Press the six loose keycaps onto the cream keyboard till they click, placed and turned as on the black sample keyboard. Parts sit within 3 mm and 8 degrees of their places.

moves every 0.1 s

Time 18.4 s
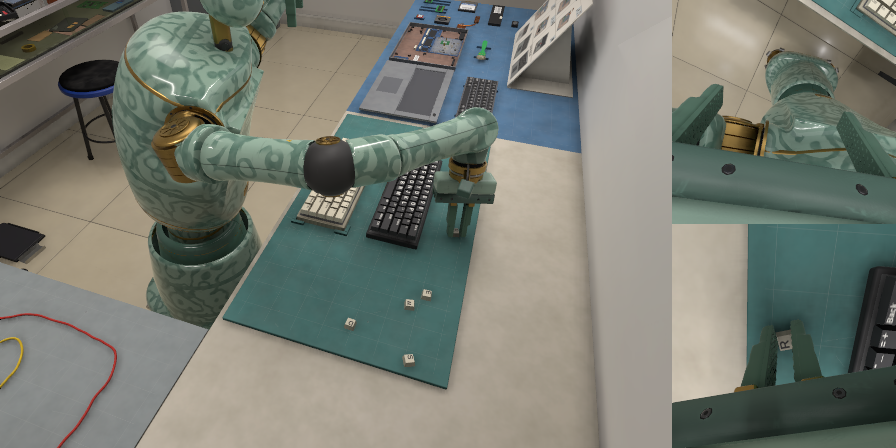C545 R566673414499597474400500502015e502614395 L480606531500600501493501400110e486584595

hold
hold
R499499500500500500496
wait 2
R499493501
R497484502
R491473508500501500500
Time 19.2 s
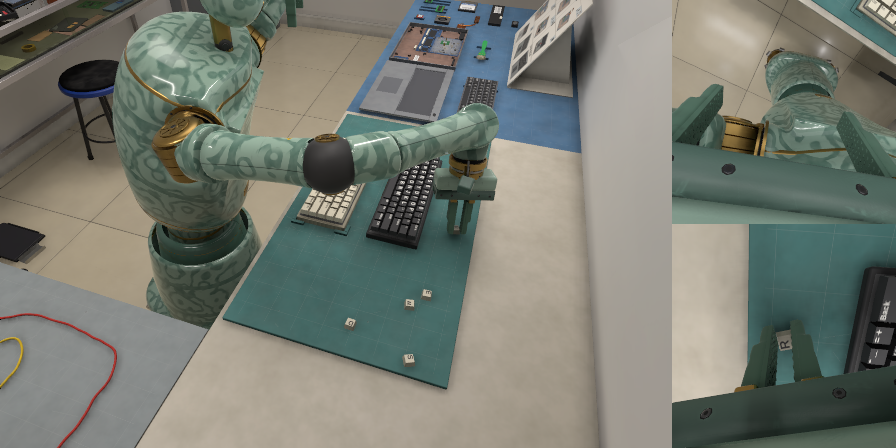C545 R566670414499597474400500502015e501612395 L480606531500600501493501400110e486584595

R484467516500503500500
R471473529500505500500e494484498
R460486540500506500500e495493495
R455495544500507501500
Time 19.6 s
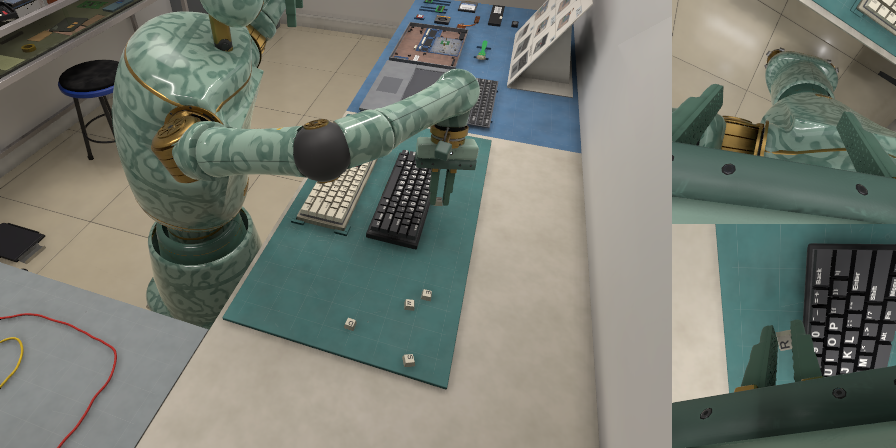C545 R555659426499596474400501508015e499605394 L480606531500600501493501400110e486584595

R453499546500508501500
R454500546500508501500
R453500546501508501500
R453501546501508501500
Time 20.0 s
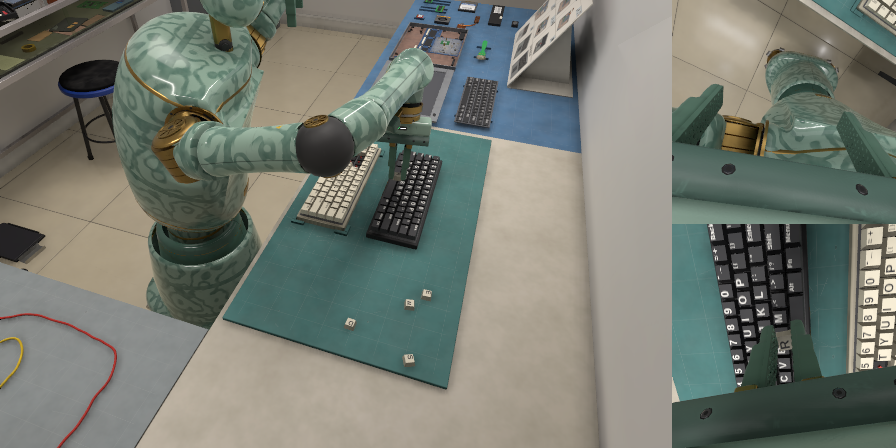C545 R535659446496597474402501520015e500605397 L480606531500600501493501400110e486584595

R455502545500508501500
R461504539500507502500
R469507531501506501500
R480509520501504501500
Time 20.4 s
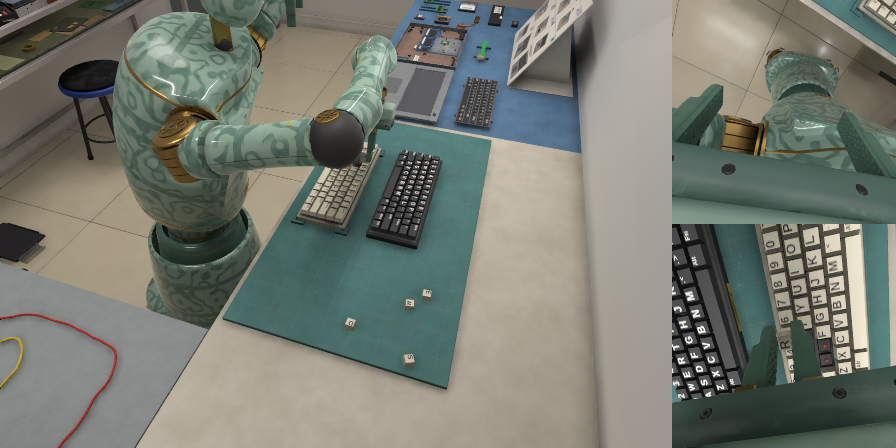C545 R518661462493597475405501530015e504608405 L480606531500600501493501400110e486584595

R489509510
R495505504
hold
hold
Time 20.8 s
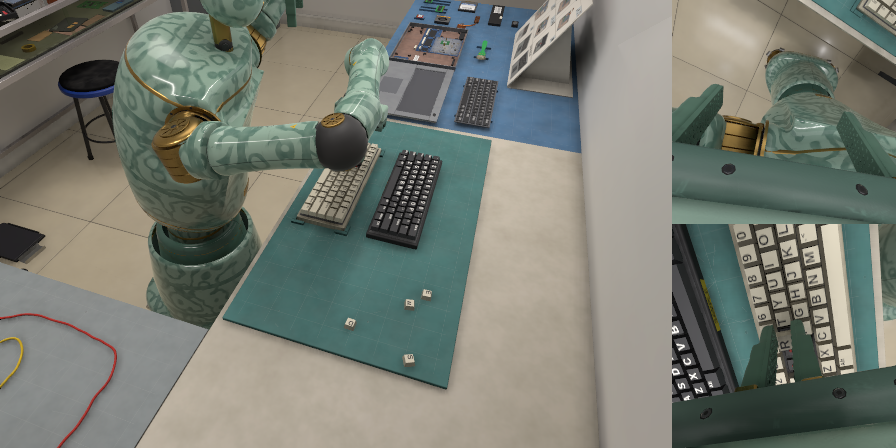C545 R515663465492597475405500531015e506610406 L480606531500600501493501400110e486584595

R500500500
hold
hold
R499505500500501500500
R499510500
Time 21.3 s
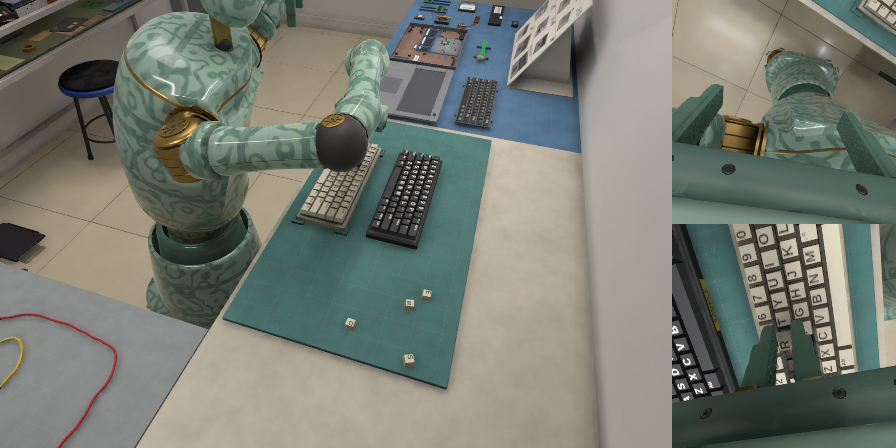C545 R515664465491597475405499532015e506611406 L480606531500600501493501400110e486584595

R500510500e502510500
R500506500e502509501
R499502500500500499500e501504500
hold
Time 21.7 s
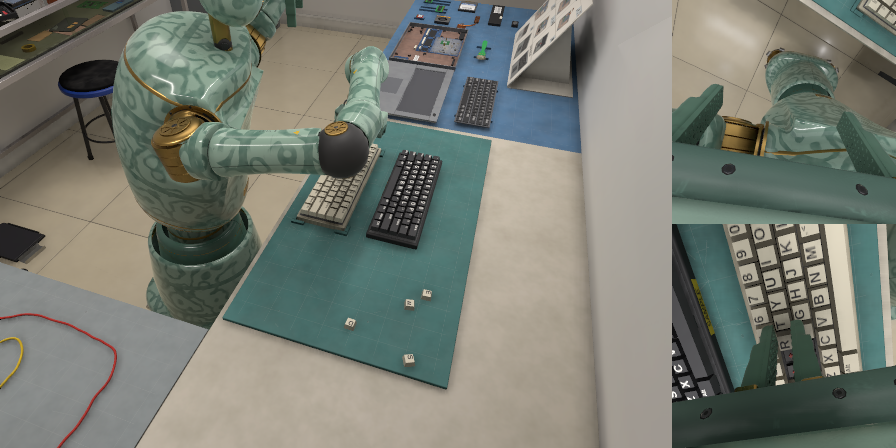C545 R515667465491597476405500532015e507614406 L480606531500600501493501400110e486584595

hold
hold
hold
hold
R500500500500500500519
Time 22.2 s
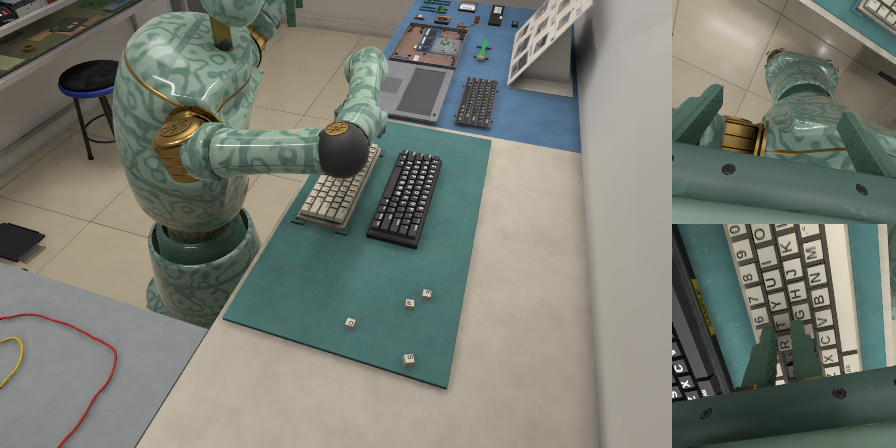C545 R515667465492597475405500532017e507614406 L480606531500600501493501400110e486584595

hold
hold
hold
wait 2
R499493500500500500473
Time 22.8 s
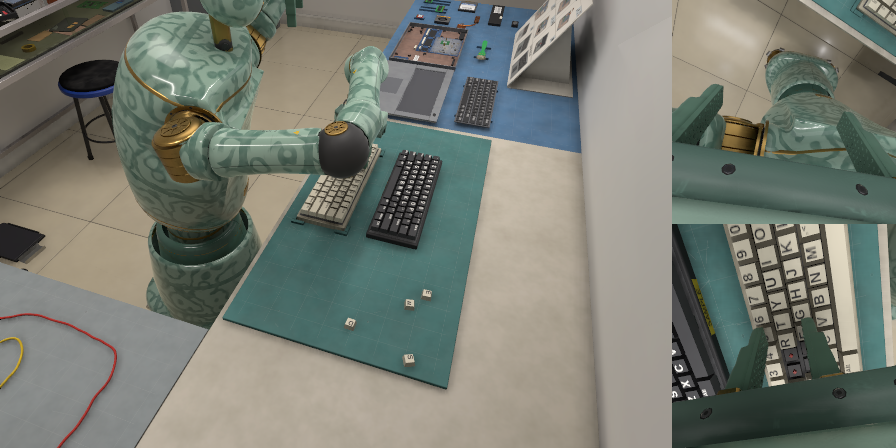C545 R515667465492597475405500532034e507614406 L480606531500600501493501400110e486584595

R499488500
R499493500
R500502500
R500506500
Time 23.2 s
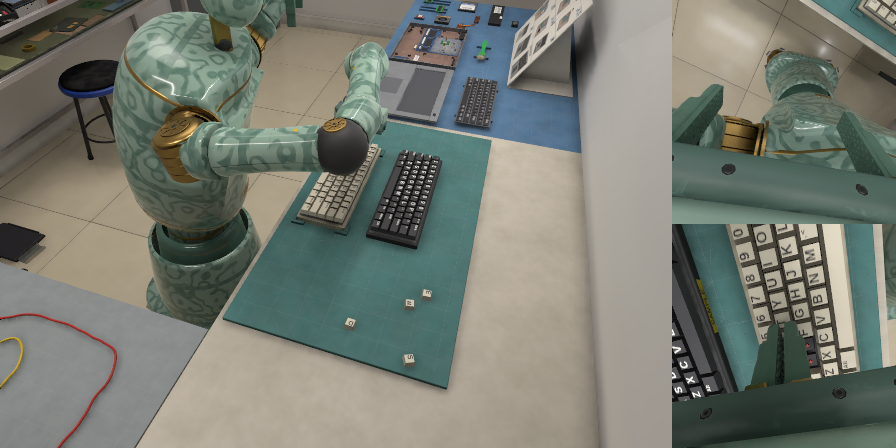C545 R516666465492597475405500532004e506612406 L480606531500600501493501400110e486584595

R500506500
R499506500
R499506500
R499506500
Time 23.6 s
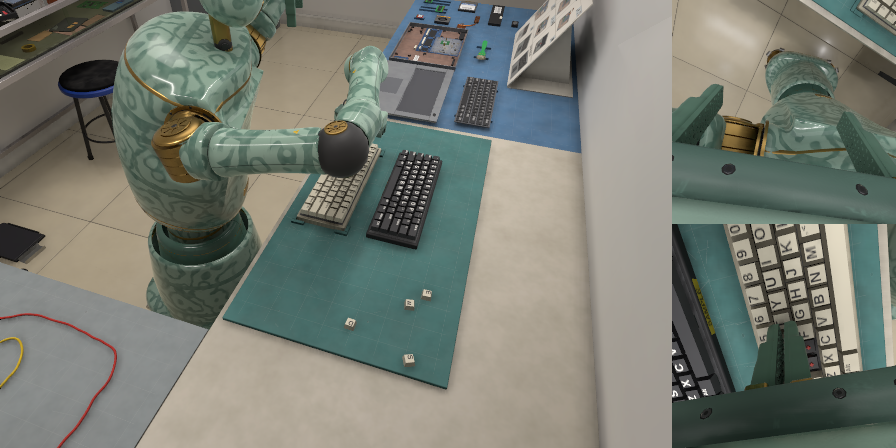C545 R516667465492597475405500532004e506614406 L480606531500600501493501400110e486584595

R499507500
hold
hold
R500500498500501501523
R500493495500502501500
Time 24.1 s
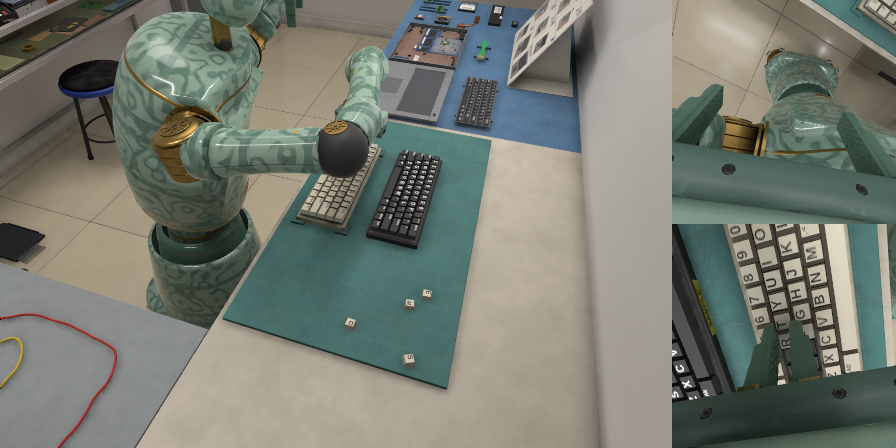C545 R516667464491597475406500533025e506614406 L480607531500600501493501400110e486584595

R502484483500507500500
R505478469500512500500
R508484455500518500500
R510494445500523500500
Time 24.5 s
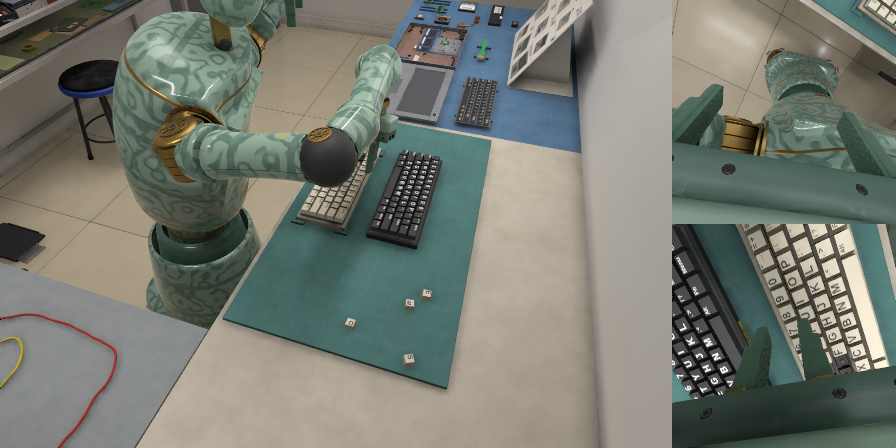C545 R519660449486597478415500552027e501610395 L480606531500600501493501400110e486584595

R511499441500524500500
R511499440500525500500
R511499441499525500500
R512500441499525500500
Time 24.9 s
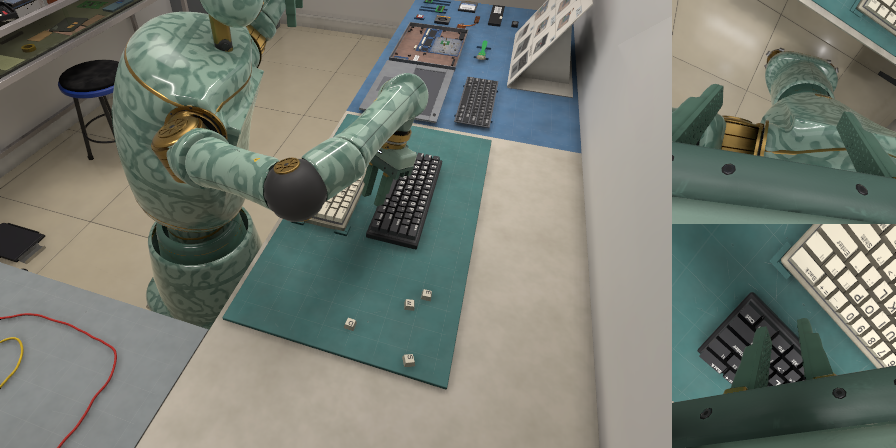C545 R524660424479597485439500580027e489611378 L480606531500600501493501400110e486584595

R512500441500525500500
R512500441500525500500
R512500442499524500500
R513500441499524500500
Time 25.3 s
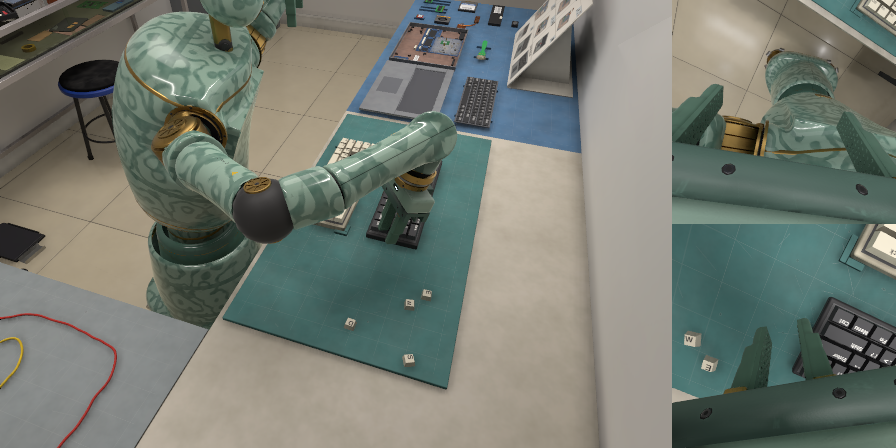C545 R529660398475597494473499596027e479612368 L480606531500600501493501400110e486584595

R513500441499524500500
R513502443499524500500
R511507451499520500500
R508512462499516500500
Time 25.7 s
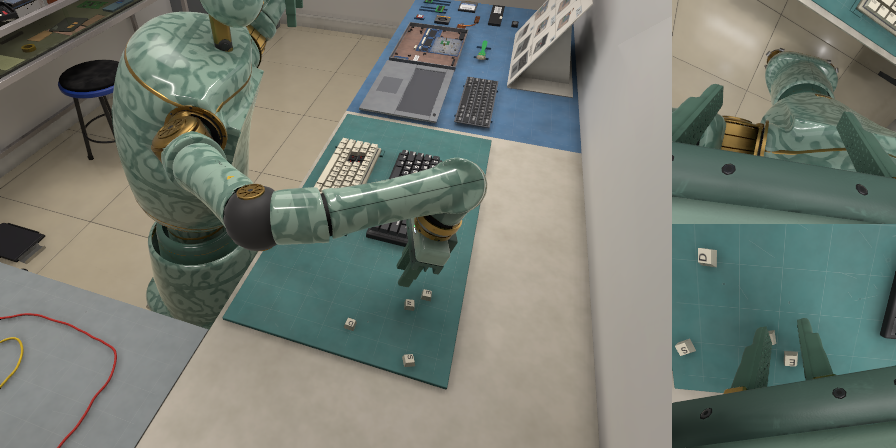C545 R534662376473596502505499600027e476614366 L480606531500600501493501400110e486584595

R505513477499510500500
R503510490499504499500
R501505497
hold
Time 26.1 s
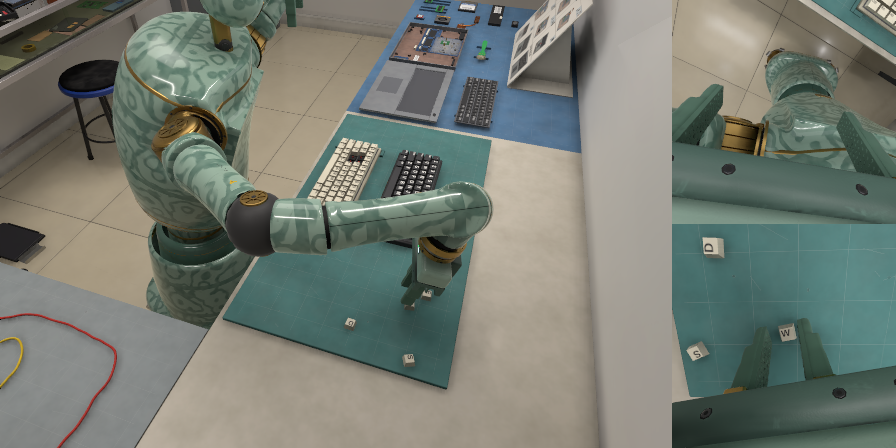C545 R536666371474597503511500599027e477616365 L480606531500600501493501400110e486584595

R500500500
hold
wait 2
R499508501500501500500
R499517501
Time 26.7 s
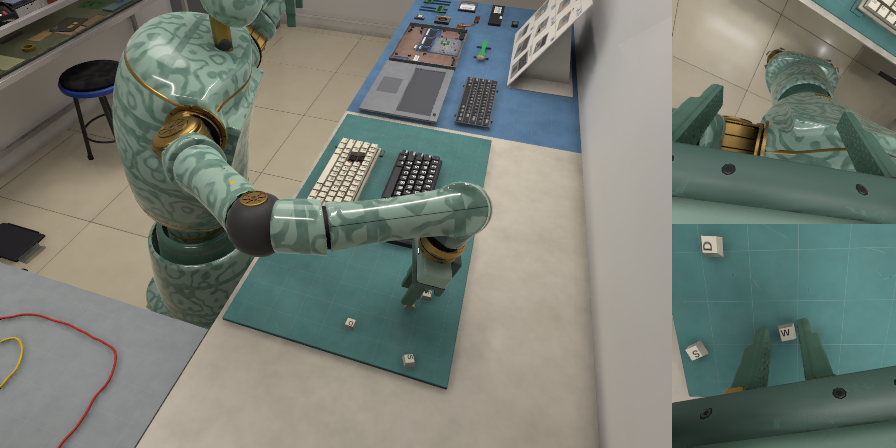C545 R536668371474597503512500599027e477617365 L480606531500600501493501400110e486584595

R499517500
R499510500
R499504500
hold
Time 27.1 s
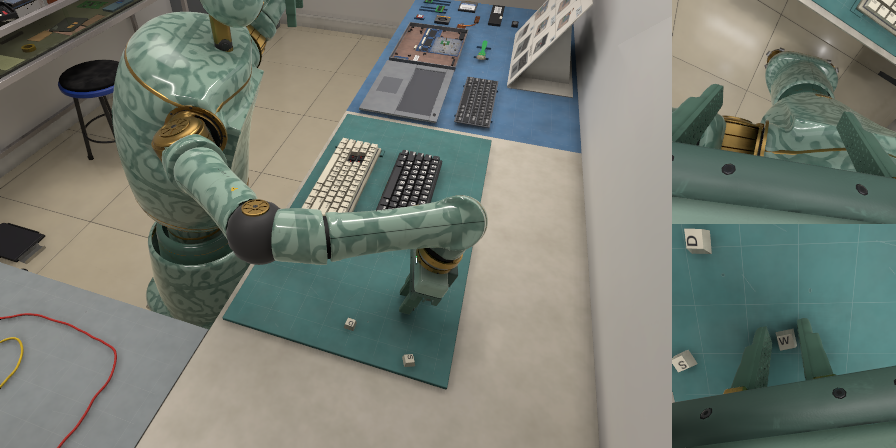C545 R535673371474597503512500599027e477620365 L480606531500600501493501400110e486584595

hold
R500499500
R500499500500500500486
hold
hold
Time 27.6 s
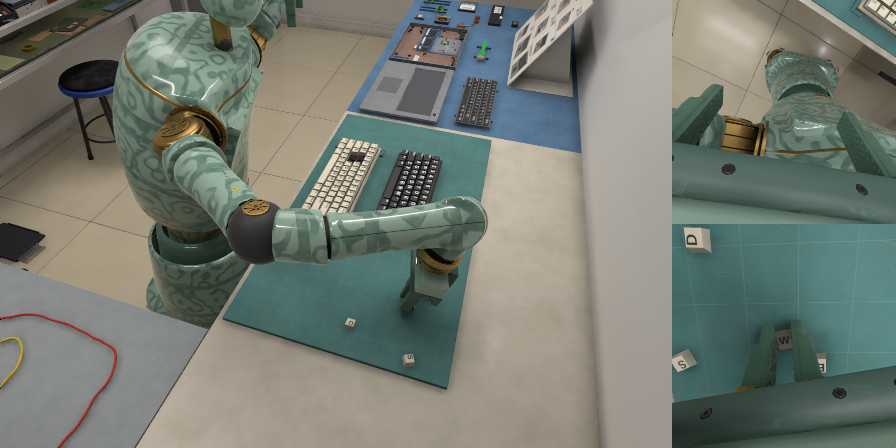C545 R536673371474597503512500599015e477620365 L480606531500600501493501400110e486584595

R499499500500500500496
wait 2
R499493501
R499484503500498500500
R498472511500491500500
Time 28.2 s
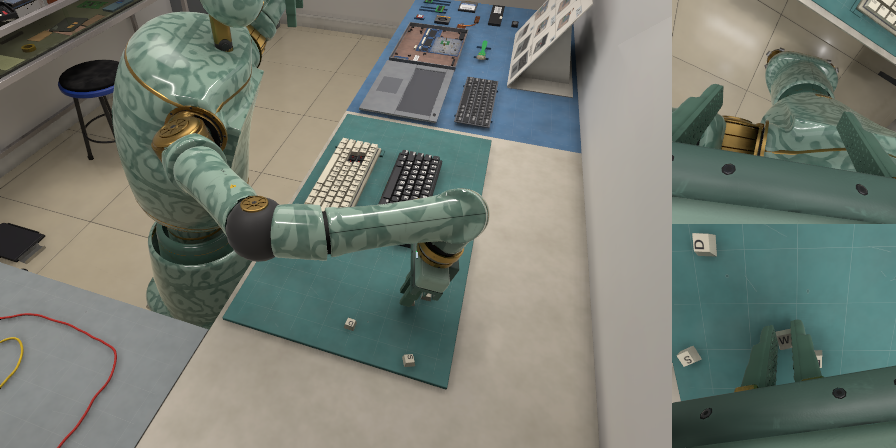C545 R535668372474597503509500600015e477618365 L480606531500600501493501400110e486584595

R496466521500482500500
R493475536499470500500e502486505
R491487549500459500500
R490495555500453500500
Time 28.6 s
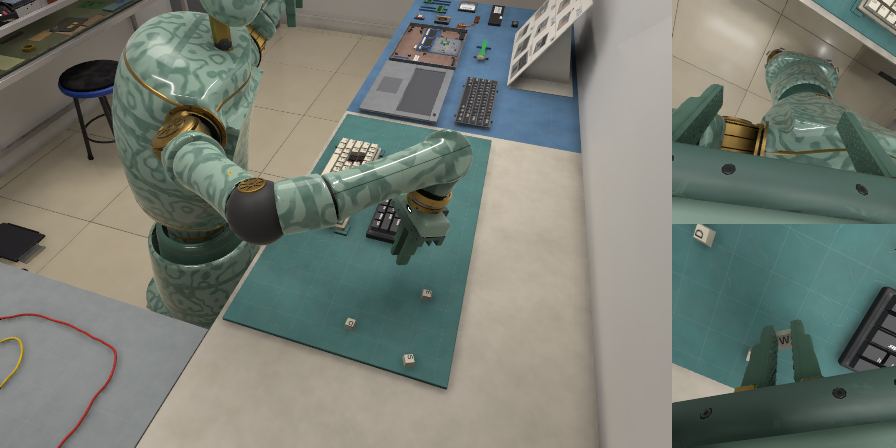C545 R532659389476597489460501592015e477612367 L480606531500600501493501400110e486583595

R491498555500453500500
R492500556500453500500
R492500558501452500500
R492499558501452500500
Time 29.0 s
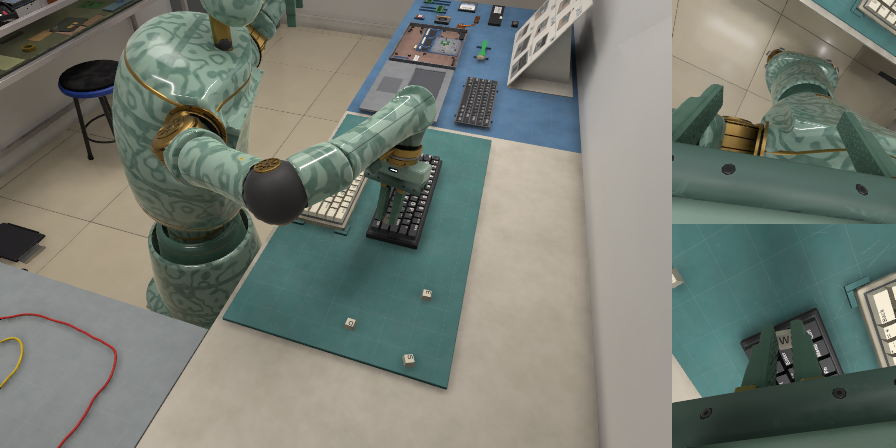C545 R529659410487596477414501551015e483608373 L480606531500600501493501400110e486583595

R493499558500453500500
R494500559500453500500
R494500560501452500500
R493500561501452500500
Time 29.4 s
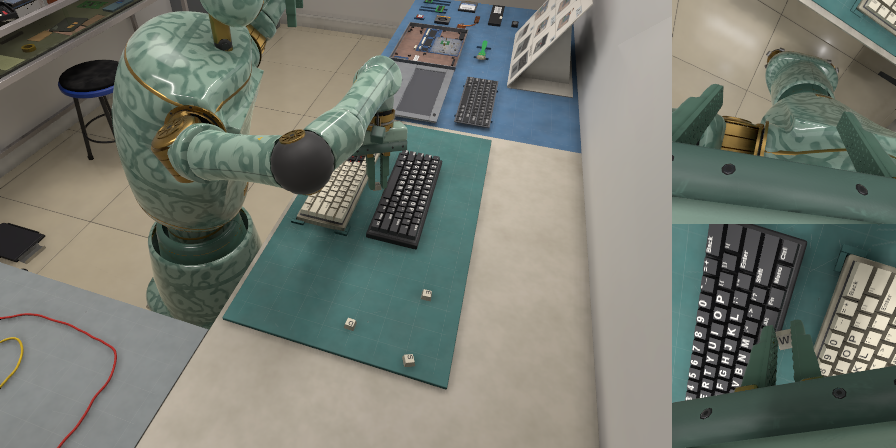C545 R526659439507596474404500473015e492604384 L480606531500600501493501400110e486583595

R493500561501453500500e521499532
R493500562501453500500
R493501561501453501500
R493503554501459500500
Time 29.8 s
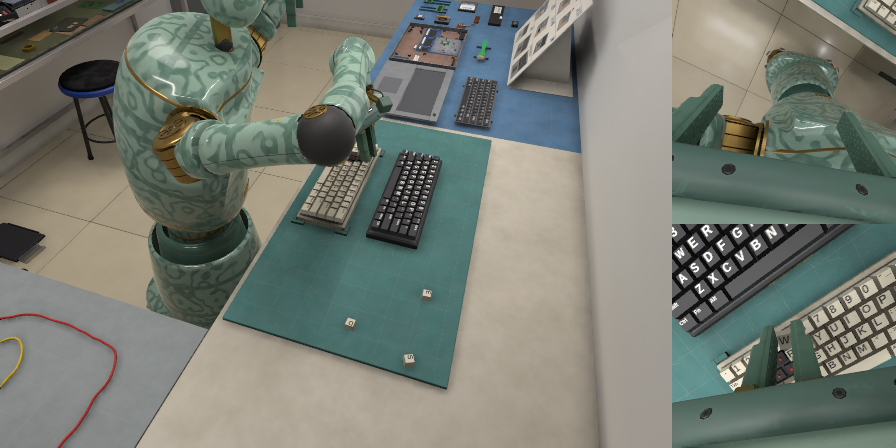C545 R523660465521596484443499418015e500602399 L480606531500600501493501400110e486584595

R494506544501468500500
R496508529501479500500
R498509516501488500500
R499506506501495500500
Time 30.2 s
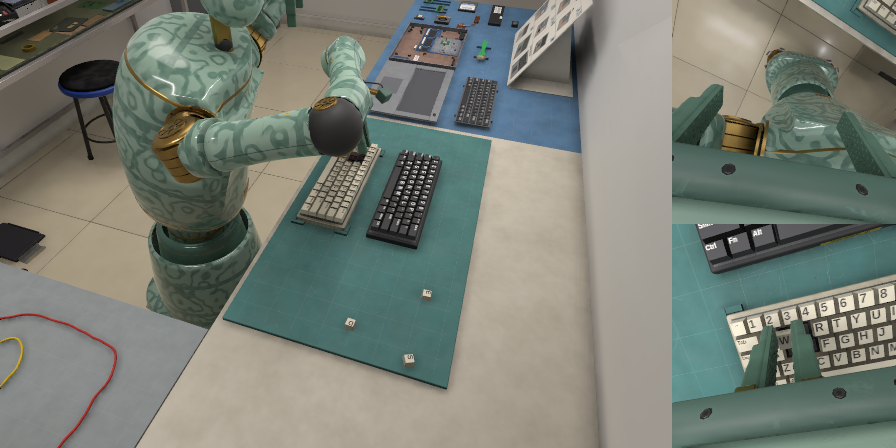C545 R521663475525597491467500405015e504603407 L480606531500600501493501400110e486584595

hold
hold
R500504501
R501509501500499500500
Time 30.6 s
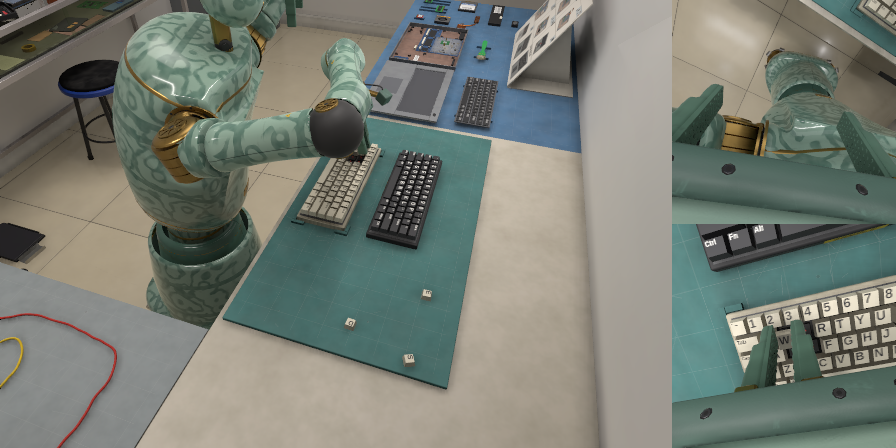C545 R521664475525597492468500405015e504604407 L480606531500600501493501400110e486584595

R501509501
R500506500
hold
hold
hold
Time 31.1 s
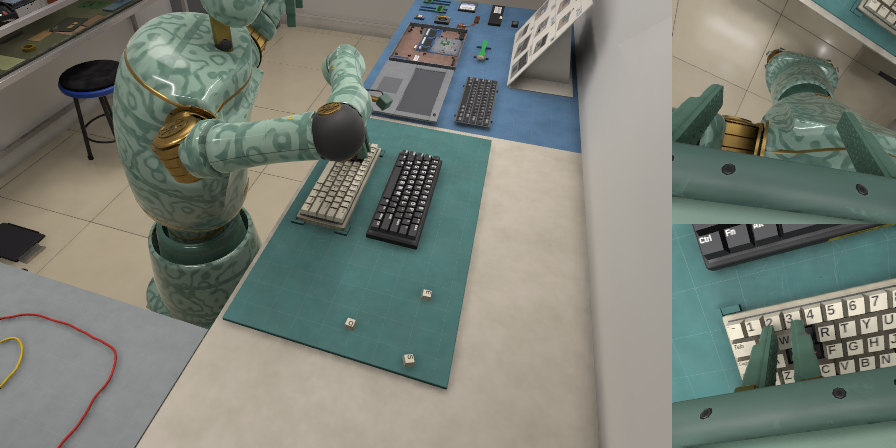C545 R522667475525597492469500405015e505606407 L480606531500600501493501400110e486584595

R500499500500500500519
hold
hold
R499500500
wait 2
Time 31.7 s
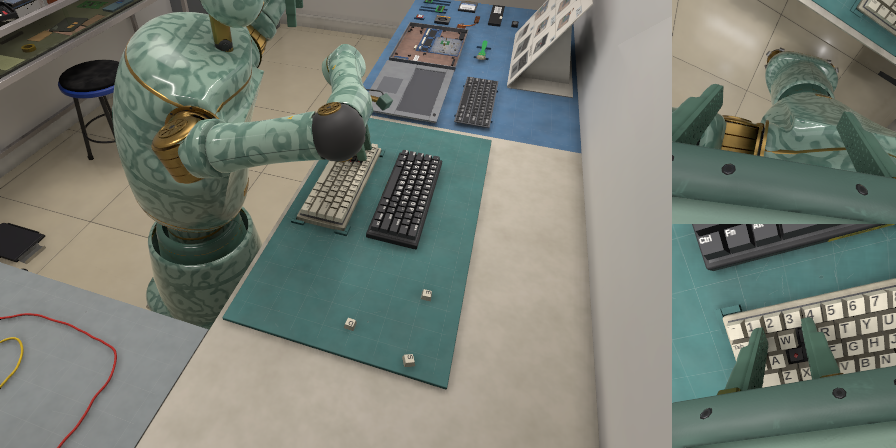C545 R522667475525597492469500405034e505606407 L480606531500600501493501400110e486584595

hold
R500493500500500500473
R500488500
hold
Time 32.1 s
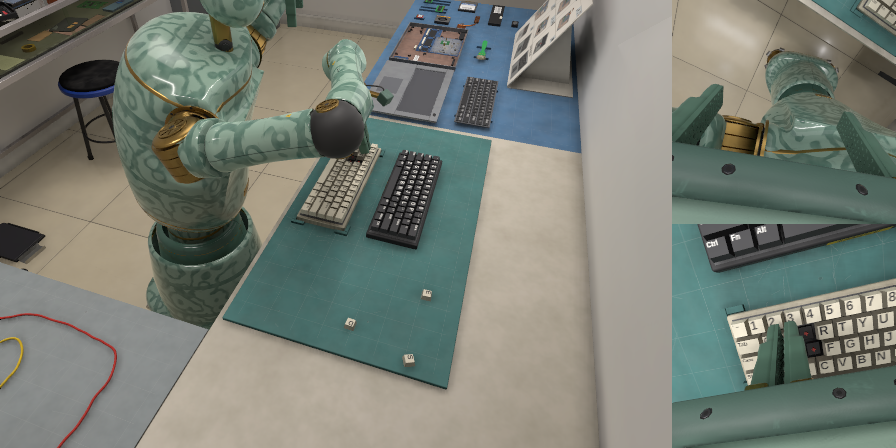C545 R522664476525597492468500405003e504604407 L480606531500600501493501400110e486584595

R499501500
R499506500
R499507500
R499507500
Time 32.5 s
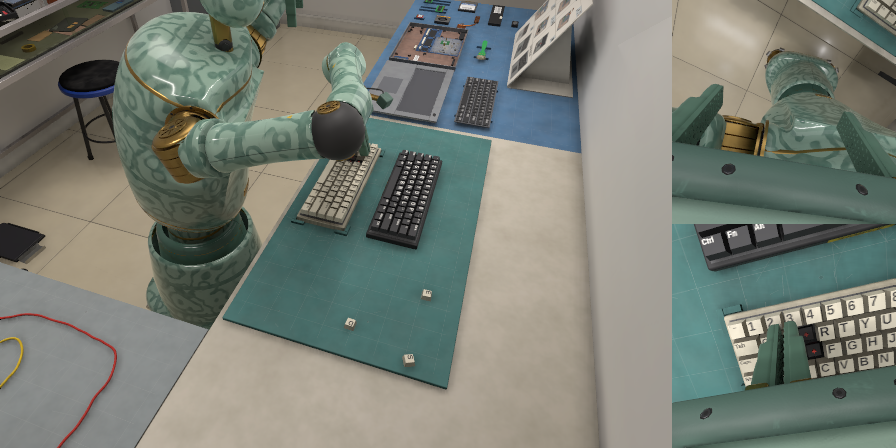C545 R522667476524597492469500405003e504605407 L480606531500600501493501400110e486584595

R500506500
R500505500
R500506499
R500506499
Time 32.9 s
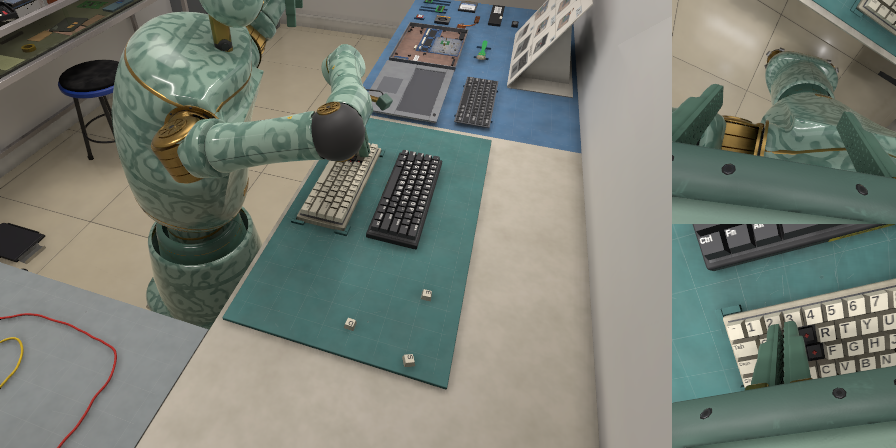C545 R522667476525597492469500405003e505606407 L480606531500600501493501400110e486584595

hold
hold
R500499498500501500523
R500492494500502500500
R501482480500505500500
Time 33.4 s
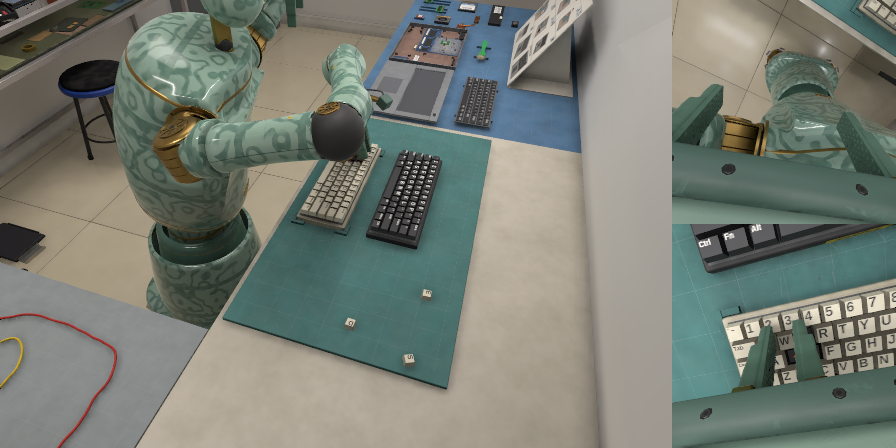C545 R522667475525597492468500405018e504605406 L480607531500600501493501400110e486584595

R502478465500508500500
R504485449500512500500e479496458
R506495438500516500500e475503453
R506499433500517500500e471507452
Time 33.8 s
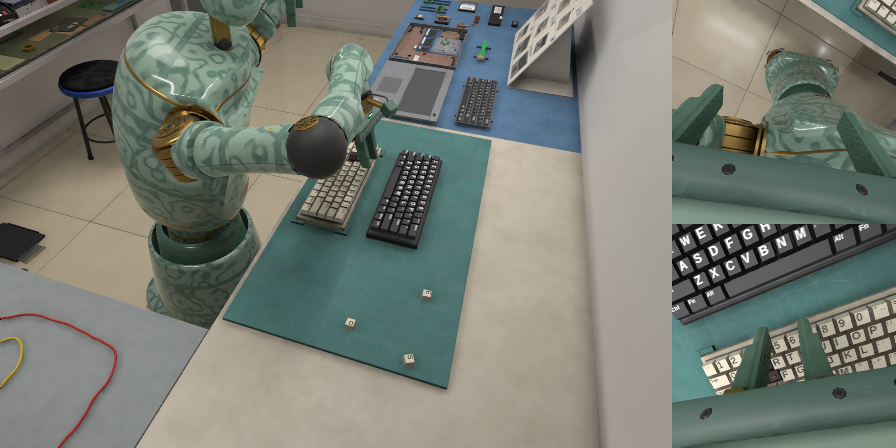C545 R524660458523597489455501411026e495603390 L480606531500600501493501400110e486583595

R505500432499517500500
R505500433499517501500
R506499433499517500500
R506499433499517500500
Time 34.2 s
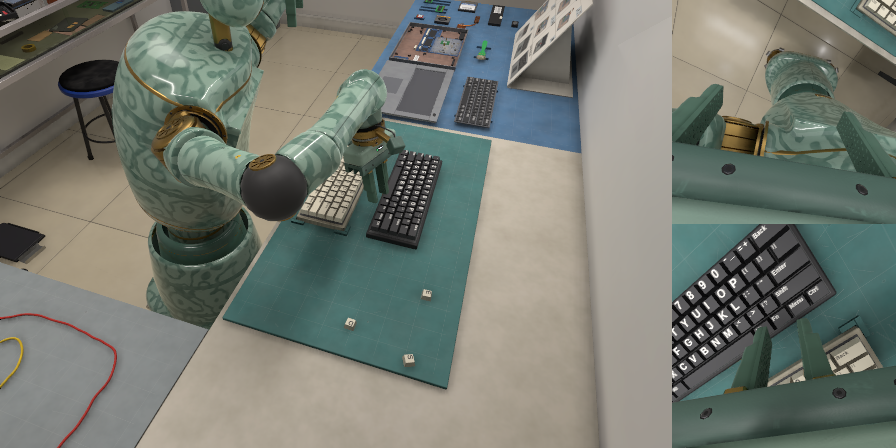C545 R527660425519597483431501427026e480606371 L480606531500600501493501400110e486584595

R506500434499517500500
R505500433500517500500
R505500433500517500500
R505500433499517500500
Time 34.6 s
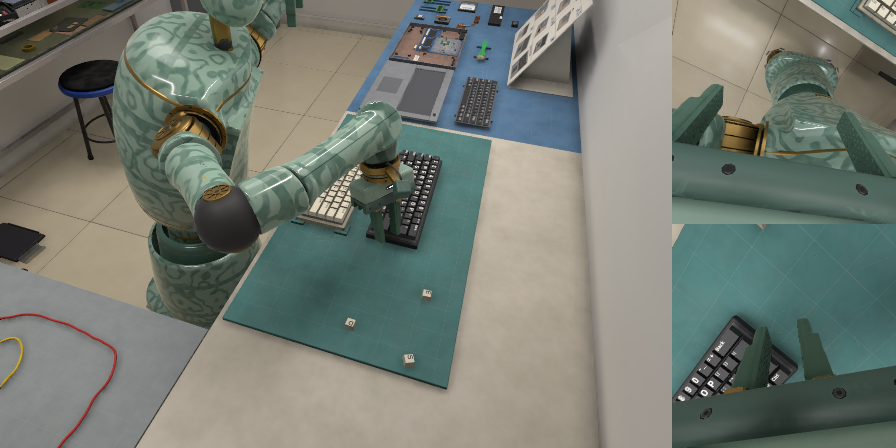C545 R530660397514597479416501446026e466611361 L480606531500600501493501400110e486584595

R506499433499517500500
R506499433499517500500
R506500433499517500500
R506500434499517500500
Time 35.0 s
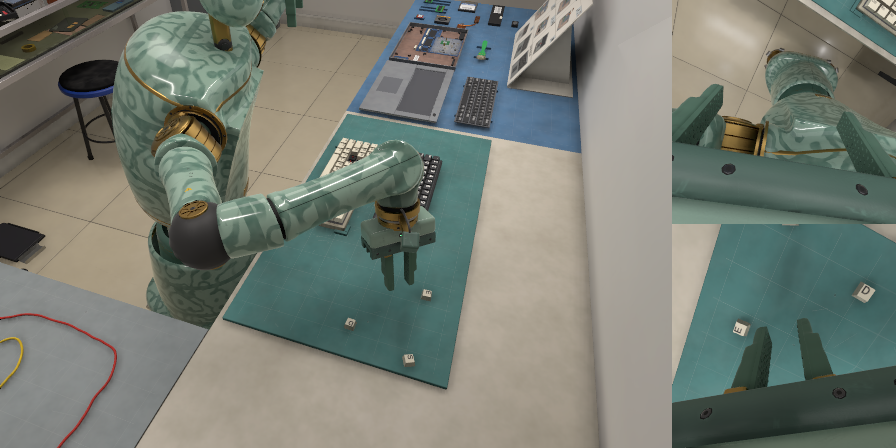C545 R532660368508597476405500469026e459614357 L480606531500600501493501400110e486583595

R505502435499517500500
R504507446499514500500
R503511457499511500500
R502512473499507500500
